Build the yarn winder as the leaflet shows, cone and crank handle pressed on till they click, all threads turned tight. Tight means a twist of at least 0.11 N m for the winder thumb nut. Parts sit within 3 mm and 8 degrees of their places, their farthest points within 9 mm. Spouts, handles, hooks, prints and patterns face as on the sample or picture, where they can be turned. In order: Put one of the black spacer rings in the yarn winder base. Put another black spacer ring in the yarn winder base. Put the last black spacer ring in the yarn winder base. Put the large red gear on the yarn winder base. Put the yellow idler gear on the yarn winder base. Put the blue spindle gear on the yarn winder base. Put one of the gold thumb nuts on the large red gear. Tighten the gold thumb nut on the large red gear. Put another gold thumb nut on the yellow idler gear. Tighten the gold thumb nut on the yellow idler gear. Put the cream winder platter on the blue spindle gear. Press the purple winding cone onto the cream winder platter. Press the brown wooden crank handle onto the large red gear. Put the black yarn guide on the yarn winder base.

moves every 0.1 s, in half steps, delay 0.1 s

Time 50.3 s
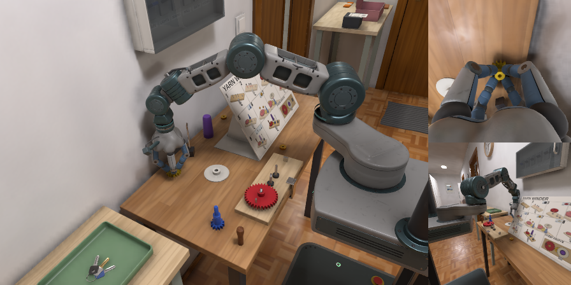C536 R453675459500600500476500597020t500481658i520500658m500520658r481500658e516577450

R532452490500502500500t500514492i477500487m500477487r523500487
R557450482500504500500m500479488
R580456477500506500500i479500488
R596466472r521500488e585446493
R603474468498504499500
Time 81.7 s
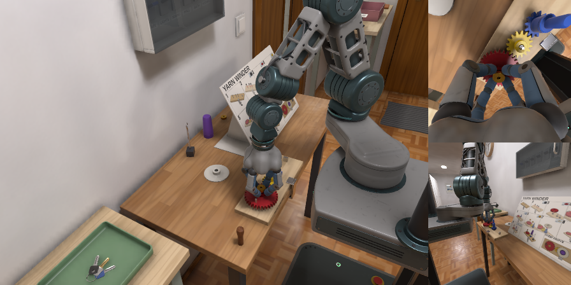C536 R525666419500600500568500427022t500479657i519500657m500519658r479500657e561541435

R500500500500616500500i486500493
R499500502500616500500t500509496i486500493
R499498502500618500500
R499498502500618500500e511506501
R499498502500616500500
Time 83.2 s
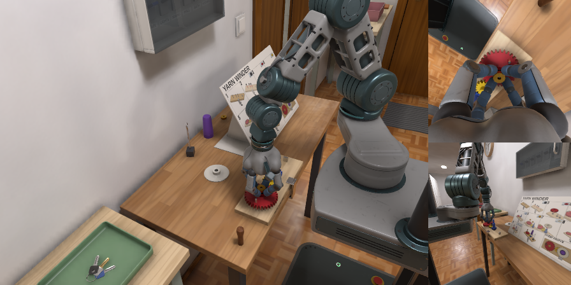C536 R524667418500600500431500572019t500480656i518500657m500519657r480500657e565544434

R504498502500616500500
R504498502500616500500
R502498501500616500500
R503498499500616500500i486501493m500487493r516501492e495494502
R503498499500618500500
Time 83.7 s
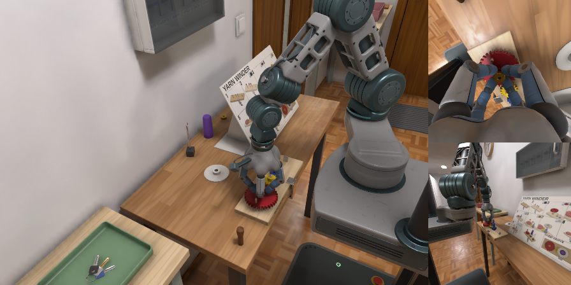C536 R524667419500600500537500593020t500480657i518500657m500518657r480500657e567545434

R503498499500610500500
R503498499500570500500
hold
R501498498500504500500
R503498499500500500500
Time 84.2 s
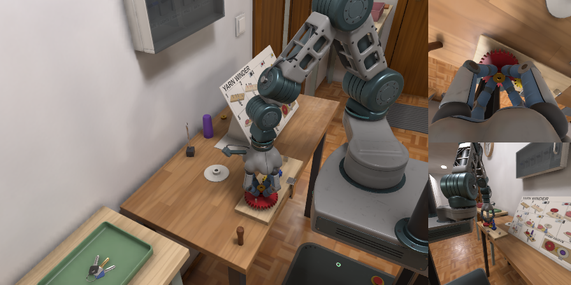C536 R524667419500600500579500562020t500480657i518500657m500518657r480500657e567545434

hold
R501496498t500504498i493501497m500493497r508501496
R501492498t500501500i501500500m500501500r501500500
R501490498500476500500t500498500i502500500m500502500r498500500
R500492500500434500500t500497500i503500500m500503500r496500500
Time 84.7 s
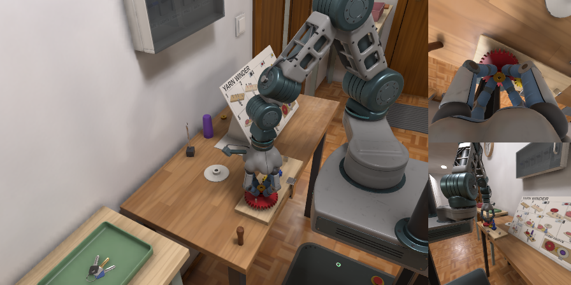C536 R524666419500600500578500563022t500479657i520500658m500520657r479500657e567545434

R502496501500402500500
R500500500500390500500r498500500
R500500500500388500500
R500500500500388500500
R500500500500390500500
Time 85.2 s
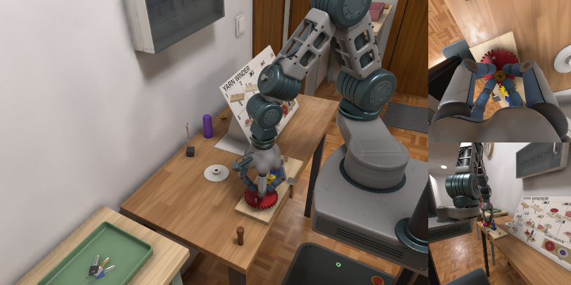C536 R524665419500600500501500600027t500477657i522500657m500522657r476500657e566543434

R500500500500390500500e497500501
R500500500500390500500i502500500m500502500r499500500
R500500500500388500500
R500500500500388500500t500499500i502500500m500502500
R500500500500390500500
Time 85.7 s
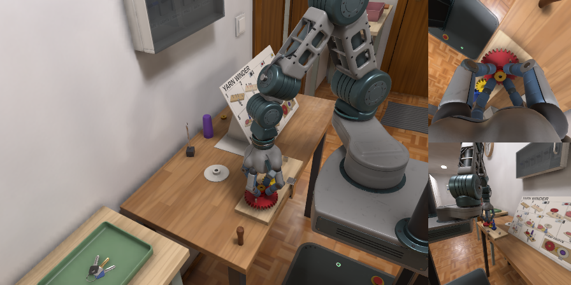C536 R524665419500600500411500546029t500476657i524500657m500524657r476500657e564542435

R502500501502390501500i501500500m500501500
R499500502502390501500
R498500499501388498500
R500500500501388498500t500499501
R500500500500390500500e500500500
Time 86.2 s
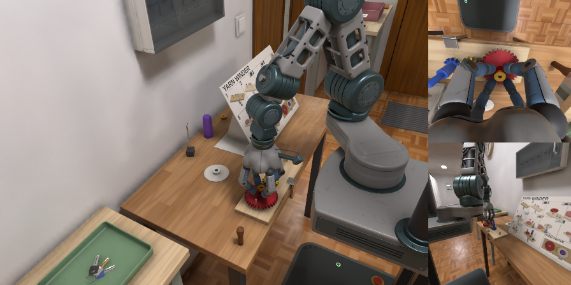C536 R524665419500600500408500460030t500476657i525500657m500525657r475500657e562541435

R500500500500390500500
R500498500500390500500
R500500500500388500500
R500500500500388500500e503500499
R500500500500390500500
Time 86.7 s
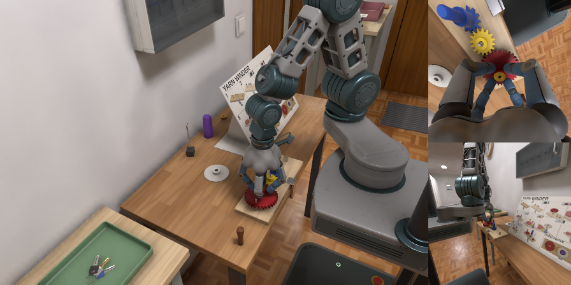C536 R524665419500600500484500401031t500475658i525500657m500525657r475500657e562540435

R500500500500390500500
R500500500500390500500e504502500
R500500500499390502500
R502498501499388502500
R500500500500388500500e504500500
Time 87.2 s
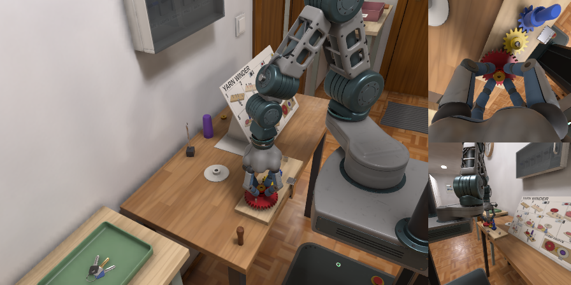C536 R525665419500600500573500432031t500475658i525500657m500525657r475500657e562541435

R498500499502390501500
R502502501502414501500
R500508500500454500500
R498510499500496500500t500506500i495500500m500496500r505500500
R500504500500522500500
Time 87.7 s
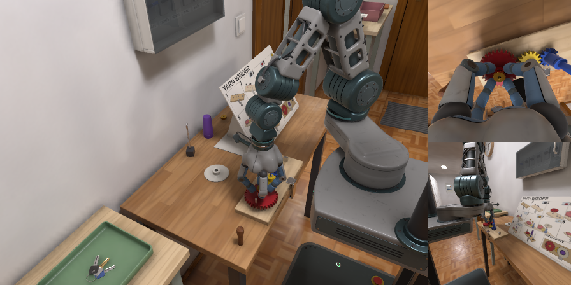C536 R524666419500600500600500495031t500475658i525500657m500525657r475500657e561541434

R500500500500552500500t500506499i495500500m500496500
R500500500500586500500t500501499i495500500m500495500r505500500
R502500501500608500500i495500500m500495500r499500500
R502500501500616500500t500503499i497500499m500498499r503500499
R500500500500616500500t500507497i492500495m500493496r509500495e511506501
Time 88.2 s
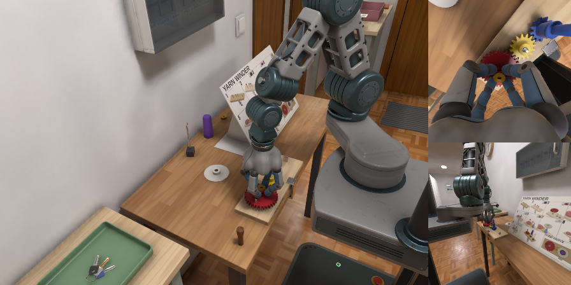C536 R524667419500600500576500435022t500479657i519500658m500520658r479500658e561541434

R500500500500616500500t500511495i487500492m500488493r516500492
R500500500500616500500t500511495i485500492m500485492r517500492
R500498500500616500500t500510496i486500493m500486493r516500492
R500498500500618500500
R500498500500618500500
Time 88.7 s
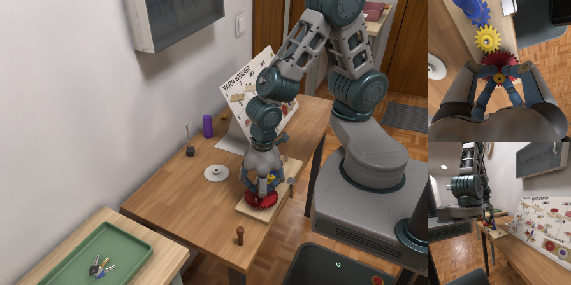C536 R524667419500600500472500404019t500481657i518500657m500519657r480500657e563543434

R500498500500616500500e512506499
R500498500500616500500
R499498502499616502500
R499498502500616500500
R501498503500618500500
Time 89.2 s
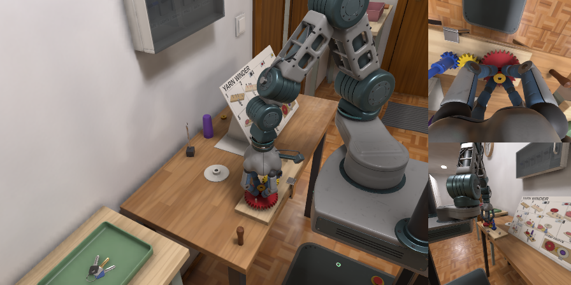C536 R524667418500600500406500466019t500481657i519500657m500519657r481500657e565544434

R501498503500618500500e514506499
R501498503500616500500
R501498503499616502500
R501498503500616500500
R501498503500618500500
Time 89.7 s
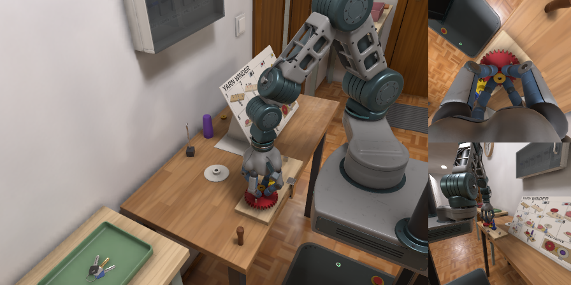C536 R524667418500600500430500572019t500481657i519500657m500519657r481500657e567545433

R501498503500618500500e496496503
R502498501500616500500
R502498501500616500500
R502498501500616500500e501496503
R502498501500616500500
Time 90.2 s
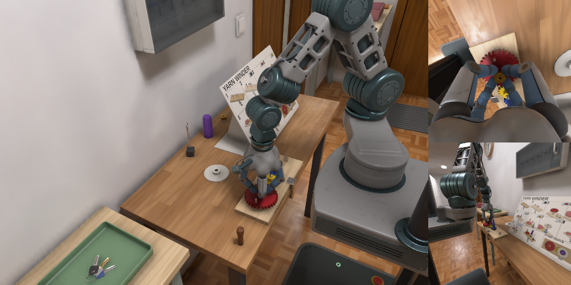C536 R524667418500600500517500599019t500481657i519500657m500519657r481500657e567545433

R502498501500616500500
R502498501500592500500
R502498501500548500500
hold
hold
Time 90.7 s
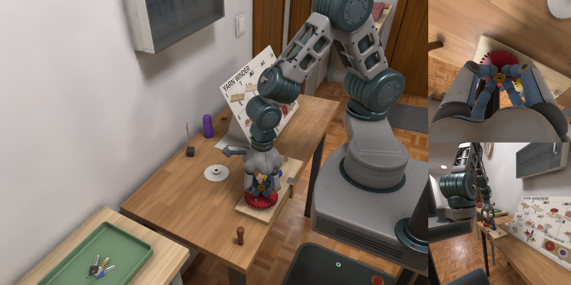C536 R524667419500600500578500562019t500481657i519500657m500519657r481500657e567545434

hold
R502492501t500505498i493500497m500493497r508500497
R502488501500492500500t500499500i501500500m500499500r501500500
R502488501500456500500t500498500i502500500m500502500r498500500
R502492501500416500500t500496500i504500500m500504500r496500500
R500498500500394500500m500504499r496500499
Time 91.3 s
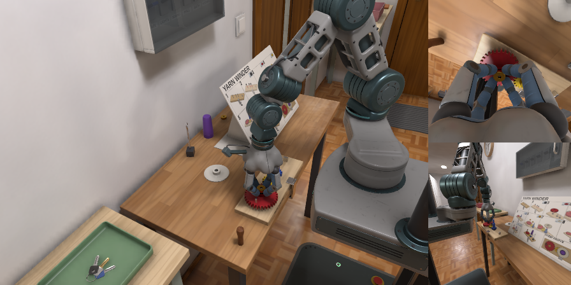C536 R524665419500600500571500571023t500479658i521500658m500520657r479500658e568545434

R500500500500388500500m500503500
R500500500500388500500t500499500i502500500
R500500500500390500500
R500500500500390500500t500499500
R500500500502388501500i501500500m500501501
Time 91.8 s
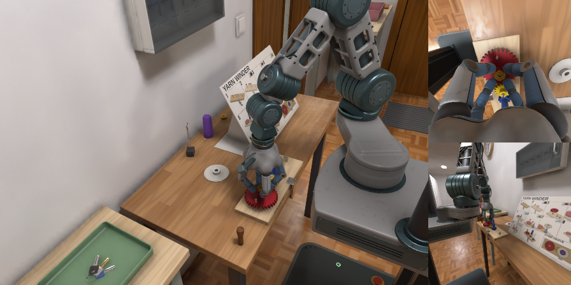C536 R524665419500600499471500596029t500476658i524500658m500524657r475500657e565543435

R500500500502388501500r500500501e496500498
R498500499500390500500m500501500
R500500500500390500500
R500500500500390500500
R500500500501390498500
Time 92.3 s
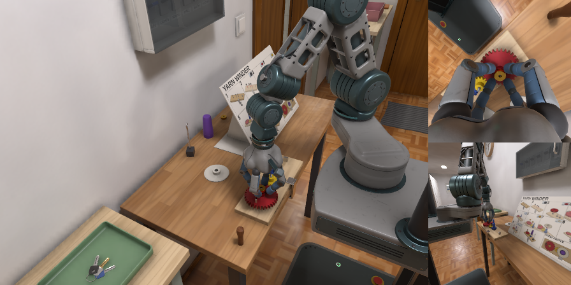C536 R524665419500600500404500528031t500475658i525500658m500525657r475500658e564542435

R500500500500390500500
R500500500500388500500
R500500500500388500500
R500500500502390501500e501500498
R500500500502390501500
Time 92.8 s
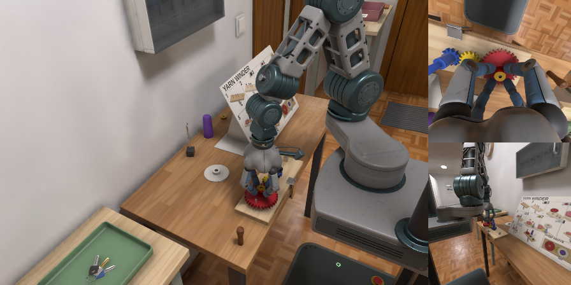C536 R524665419500600500424500435031t500475658i525500658m500525657r475500658e562541435

R502500501500390500500
R500500500500390500500
R498500499500390500500
R501498498500388500500e507506499
R500500500500388500500
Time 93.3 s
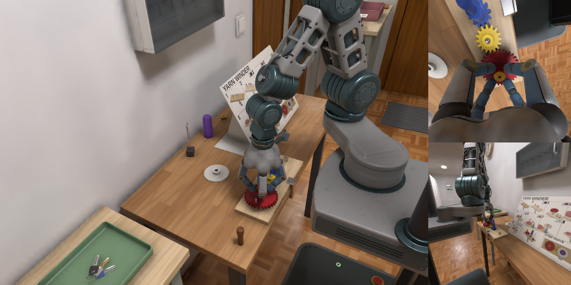C536 R524665419500600500503500400031t500475658i525500658m500525657r475500658e561540435

R502500501500390500500
R500500500502390501500
R498500499502390501500
R500500500500390500500e509504500
R500500500500396500500
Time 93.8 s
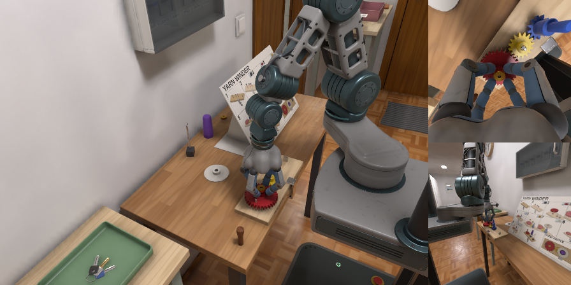C536 R524665418500600500585500448031t500475658i525500658m500525657r475500658e561540435

R502504501500432500500
R500510500500476500500t500506500i495500500m500496500r506500500
R500510500500512500500
R500504500499536502500t500506500i495500500m500496500r506500500
R502500501500568500500t500501499i494500500m500495500r501500499
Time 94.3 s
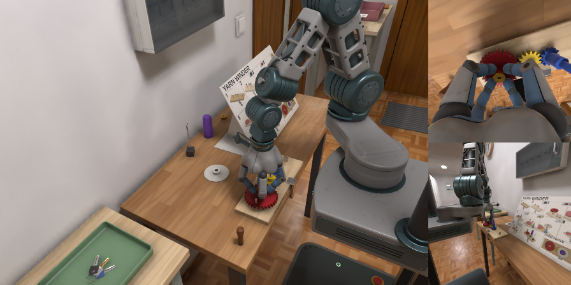C536 R524667418500600500599500487024t500479658i521500658m500522657r479500658e561542434

R502500501500598500500t500500499i499500500
R502500501500614500500m500495500r500500499
R500500500500616500500t500506498i494500497m500496498r508500497
R500500500500616500500t500510496i488500494m500491495r514500494
R499500502500616500500t500513495i483500492m500486492r519500492e509506500
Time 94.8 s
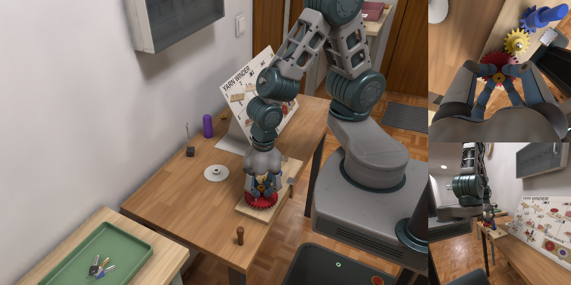C536 R524667419500600500561500420022t500479658i520500658m500519658r479500658e562542434

R500498500500618500500
R500498500500618500500
R500498500498616499500t500510495
R499498502498616499500i485500492
R499498502500616500500e512506499
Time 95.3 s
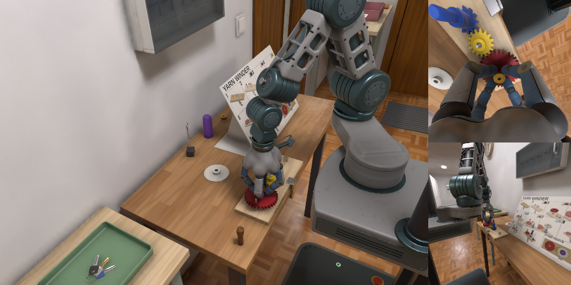C536 R524667418500600500452500412019t500481657i518500657m500519657r480500658e563543434

R499498502500616500500
R501498503500618500500
R499498502500618500500
R501498503500616500500
R501498503500616500500e516506499
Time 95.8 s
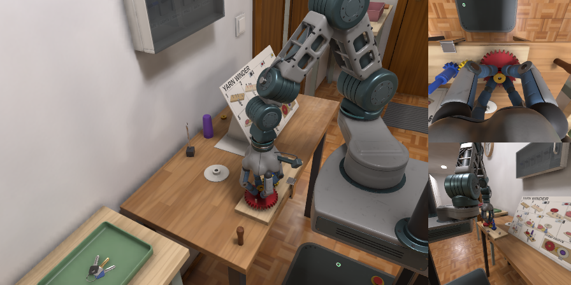C536 R524667418500600500400500497019t500481657i518500658m500519657r481500658e565544434

R501498503500618500500e506502501
R502498501500618500500
R501498503500616500500
R502498501500616500500
R502498501500616500500
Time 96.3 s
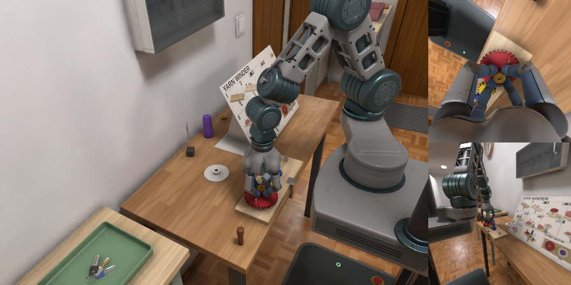C536 R524667418500600500438500579019t500481657i519500657m500519657r481500658e566545434

R502498501500616500500
R502498501500616500500e496494503
R502498501500618500500
R502498501500618500500
R502496501500610500500
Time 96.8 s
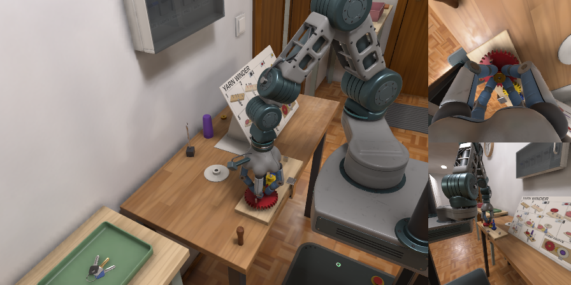C536 R524667419500600500547500588019t500481657i518500657m500519657r481500658e567545434

R502498501500570500500
hold
R502498501500504500500
hold
hold
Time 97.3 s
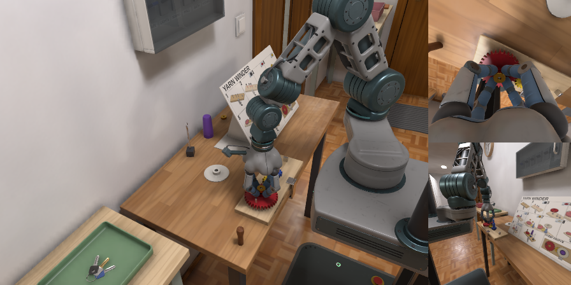C536 R524667419500600500579500562019t500481657i518500657m500519657r481500658e567546433

R502492501t500505498i492500497m500493497r509500496
R502486501500492500500t500501500i501500500m500501500r501500500
R503486499500458500500t500498500i502500500m500502500r498500500
R500490500500420500500t500496500i504500500m500504500r496500500
R500498500500398500500t500496499i504500499m500504500r495500499
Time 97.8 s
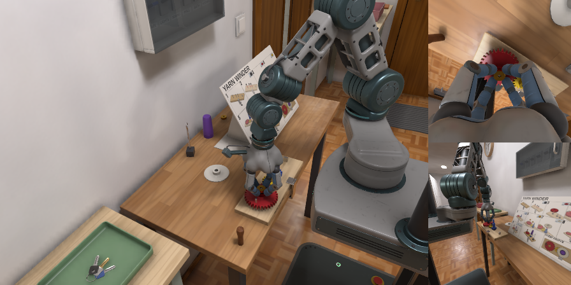C536 R524665419500600500559500581025t500478658i522500658m500521657r478500659e567544434

R500500500500394500500
R500500500500394500500
R500500500500396500500
R500500500500396500500m500501500
R500500500500396500500e498500499
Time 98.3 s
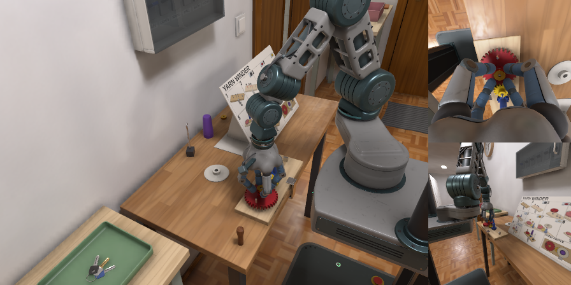C536 R524665419500600500478500598030t500475657i524500657m500524657r475500658e566543435

R500500500500394500500
R500500500500394500500
R500500500500396500500
R500500500500396500500
R500500500500396500500r501500500
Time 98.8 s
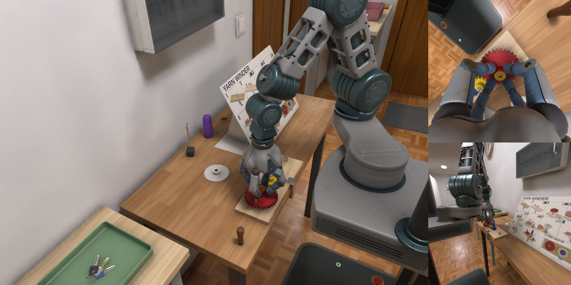C536 R524665419500600500405500531031t500475657i524500657m500525657r474500658e564542435

R500500500500394500500
R500500500500394500500
R500500500502402501500
R500506500502438501500
R500512500500478500500t500504500i496500500m500495500r506500500
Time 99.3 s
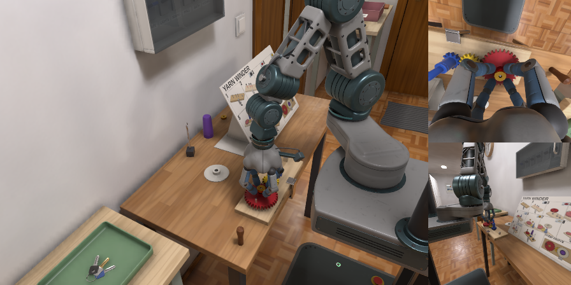C536 R524665419500600500412500453031t500475657i524500657m500525657r475500658e563541435

R500510500500512500500e499508497
R500504500500536500500t500504500i496500500m500495500r506500500
R502500501500568500500t500505500i496500500m500495500r506500500
R500500500500598500500i501500500m500500499r501500499
R500500500500614500500t500501500i499500500m500498499r503500499
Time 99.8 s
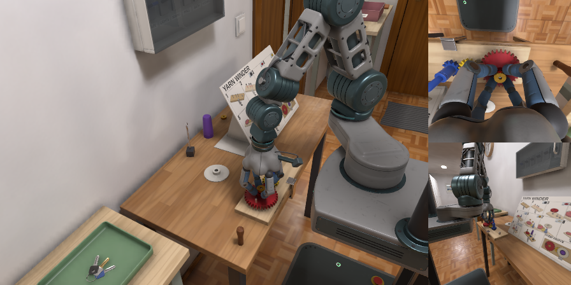C536 R524667419500600500402500482022t500480658i521500658m500521658r481500659e562542434

R500500500500616500500t500503498i493500497m500492497r508500496
R498500499500616500500t500506496i486500494m500486494r514500494
R500498500500616500500t500509495i483500492m500483492r517500492e513506500
R500498500499618502500
R500498500499618502500
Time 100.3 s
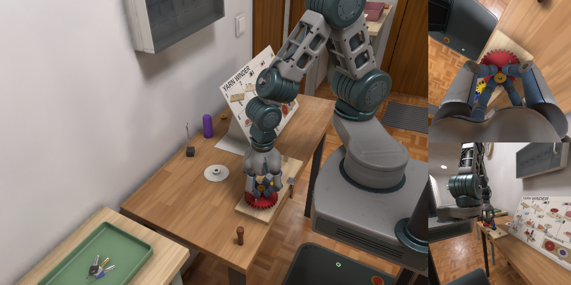C536 R524667419500600500443500582019t500481657i520500657m500519657r482500658e564544434

R500498500500616500500
R499498502500616500500
R499498502500616500500
R499498502500610500500
R499498502500572500500e512506499
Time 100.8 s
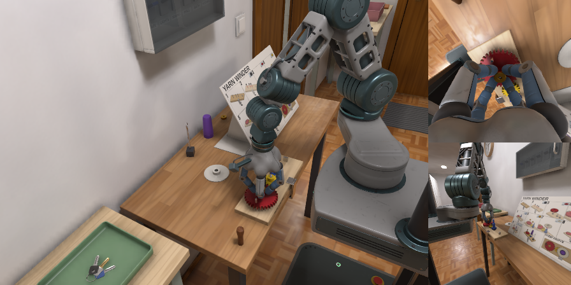C536 R524667418500600500540500592020t500481657i520500657m500519657r482500658e565545434

hold
hold
hold
R499498502500548500500t500518490i472500482m501473484r528500482
R499498502500586500500t500528482i457500467m501459469r542500467
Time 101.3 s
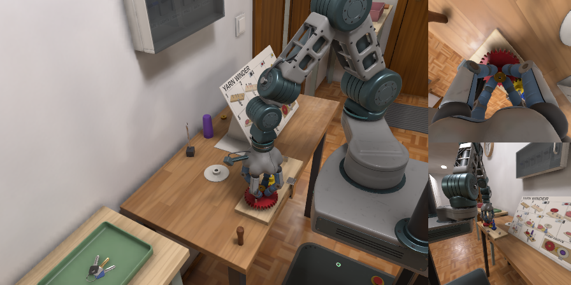C536 R524667418500600500553500585020t500481657i520500658m500519657r482500658e566545434

R499498502500570500500t500533477i452500459m500454461r548500458
Ri454500460m500454460r548500457
hold
hold
Rt500517490i473500483m500473483r528500482
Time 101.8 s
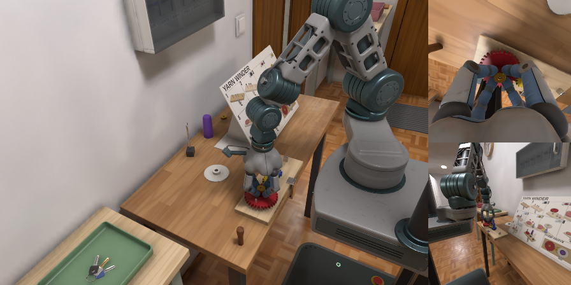C536 R524667418500600500580500560018t500482656i519500657m500518657r483500658e566546433

R501494503t500499500i499500500m500499500r499500500
R501494503500506500500t500498500i502500500m500502500r498500500
Rt500496500i504500500m500504500r496500500
hold
hold
hold
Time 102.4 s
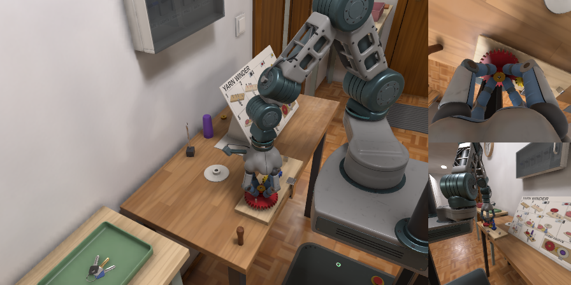C536 R524667419500600500581500558026t500477656i523500657m500522657r478500658e567545434

R500484500m500501500
R499468502m500502500r496500500
R494452508502496501500
R485444519504490502500t500497501i503500500m500504500r495500500
R468448540506482501500t500496501i504500500m500504500
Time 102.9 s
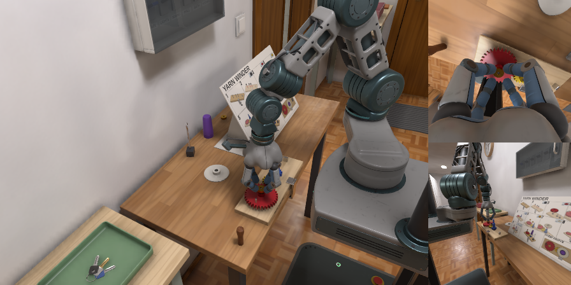C536 R523659420500600501581500559029t500477656i524500657m500524657r475500658e572542436

R453458559508476502500t500496501
R442466571508472502500
R441470573511470501500
R442474576511468501500
R441476573511468501500
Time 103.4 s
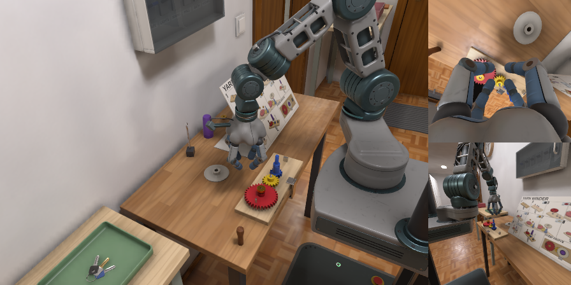C536 R512650434497600506567497574036t500473657i527500657m500528657r472500658e570541440

R440476575512468502500
R440478575513468500500
R441478573512468499500
R439480572513468498500
R438480574514466499500
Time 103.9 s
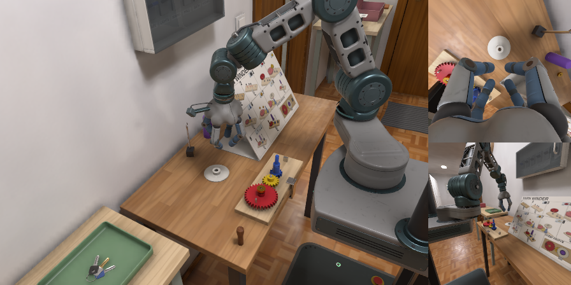C536 R497644454495599514543489590037t500473657i528500657m500528657r472500658e562543444

R438480574514466499500e461522513
R442482576513466498500
R444482577513466498500
R445486579514464496500
R450488582515464497500
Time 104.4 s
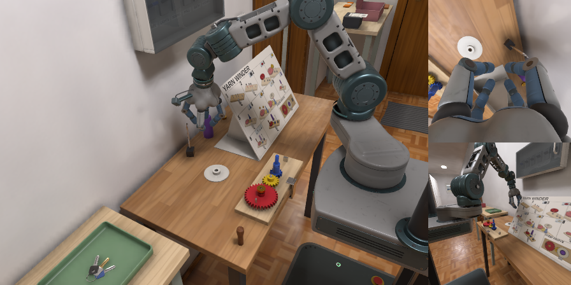C536 R479638476491597523511478597037t500473657i528500657m500528657r472500658e549549449

R467492589514464499500
R485496594513466500500
R505506593508472502500
R522518591504478502500
R535528588499486502500
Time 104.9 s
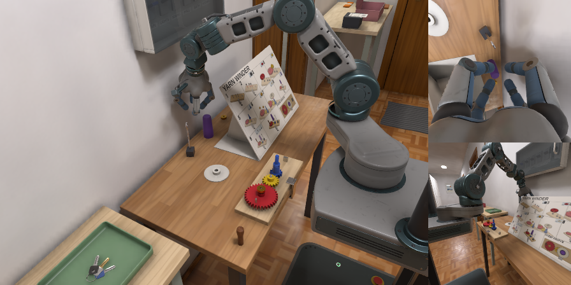C536 R474637497486595529484469594037t500473657i528500657m500528657r472500658e546551456

R542534583496492500500
R547538579492496498500
R550540576490498497500e517528554
R552544573487500495500
R551548570485502494500
